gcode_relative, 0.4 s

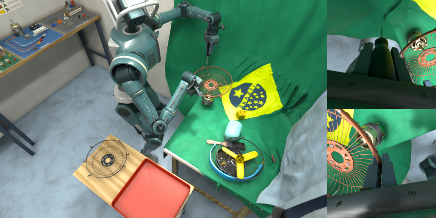R 398 -47 926, 31 34 -89, -61 -65 -46, 4. L 449 233 1047, 0 -1 -100, 45 -89 1, 29. Base. Camera 340 -892 1820, -12 61 -78, 99 15 -4

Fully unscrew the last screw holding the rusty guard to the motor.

T1 G91 G1 X4.8 Y-35.5 Z0.4 A-1.9 B2.3 C-2.9 S0.0
T2 G91 G1 X0.0 Y0.0 Z0.0 A0.0 B0.0 C0.0 S0.0
